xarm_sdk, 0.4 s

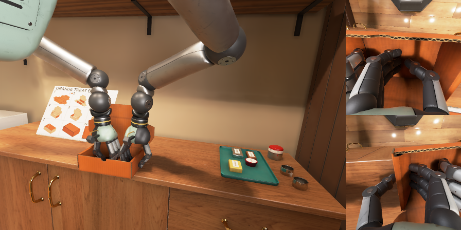R 475 -106 33, 1 10 -99, -1 99 10, 26, tips 0 -23 145, 23 20 146, 0 20 146, -23 20 146. L 475 7 21, 0 -11 -99, 5 99 -11, 6, tips 0 12 144, 23 -13 147, 0 -12 147, -23 -12 147. Base. Camera -112 -347 354, 96 17 -21, 19 -98 6
right.set_servo_cartesian([475.2, -105.7, 32.8, 174.2, 0.4, -179.5])
right.set_gripper_position(175)
right.move_thumb(0.0, -23.2, 145.1)
right.move_index(23.0, 20.2, 146.2)
right.move_middle(0.0, 20.4, 146.4)
right.move_ring(-23.0, 20.3, 146.1)
left.set_servo_cartesian([475.3, 7.3, 20.9, -173.6, 0.1, 177.4])
left.set_gripper_position(40)
left.move_thumb(0.0, 11.7, 143.7)
left.move_index(23.0, -12.6, 147.0)
left.move_middle(0.0, -11.9, 146.5)
left.move_ring(-23.0, -12.4, 146.6)
base.move(0.0, 0.0, 0.0)

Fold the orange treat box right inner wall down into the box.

right.set_servo_cartesian([476.5, -108.0, 28.1, 175.6, 0.2, -179.5])
right.set_gripper_position(173)
right.move_thumb(0.0, -23.0, 145.1)
right.move_index(23.0, 20.6, 146.6)
right.move_middle(0.0, 20.4, 147.4)
right.move_ring(-23.0, 21.3, 147.1)
left.set_servo_cartesian([474.9, 6.3, 7.5, -173.0, -0.1, 177.3])
left.set_gripper_position(125)
left.move_thumb(0.0, 24.6, 149.1)
left.move_index(23.0, -12.3, 146.8)
left.move_middle(0.0, -11.7, 146.5)
left.move_ring(-23.0, -12.2, 146.5)
